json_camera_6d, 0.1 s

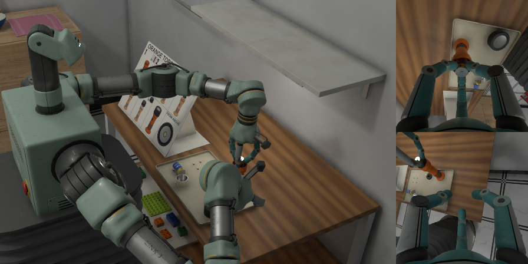R 127 180 1342, 32 31 89, 15 91 -38, 44, tips 0 -30 147, 26 15 147, -26 15 147. L 133 87 1571, -8 81 58, -37 52 -77, 20, tips 0 17 146, 15 -9 146, -17 -10 146. Base. Camera 1079, 3 -83 -55
{"right": {"position": [0.127, 0.180, 1.342], "rotation": [0.934, -0.257, -0.247, 0.152, 0.914, -0.375], "gripper": 0.044, "thumb": [0.000, -0.030, 0.147], "index": [0.026, 0.015, 0.147], "middle": [-0.026, 0.015, 0.147]}, "left": {"position": [0.133, 0.087, 1.571], "rotation": [0.925, 0.277, -0.259, -0.371, 0.515, -0.773], "gripper": 0.020, "thumb": [0.000, 0.017, 0.146], "index": [0.015, -0.009, 0.146], "middle": [-0.017, -0.010, 0.146]}, "base": [0.000, 0.000, 0.000]}

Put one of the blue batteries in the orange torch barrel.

{"right": {"position": [0.127, 0.180, 1.342], "rotation": [0.934, -0.257, -0.248, 0.152, 0.914, -0.375], "gripper": 0.044, "thumb": [0.000, -0.029, 0.147], "index": [0.026, 0.015, 0.147], "middle": [-0.026, 0.015, 0.147]}, "left": {"position": [0.133, 0.085, 1.570], "rotation": [0.925, 0.276, -0.259, -0.371, 0.515, -0.773], "gripper": 0.005, "thumb": [0.000, 0.012, 0.144], "index": [0.009, -0.005, 0.143], "middle": [-0.011, -0.006, 0.143]}, "base": [0.000, 0.000, 0.000]}
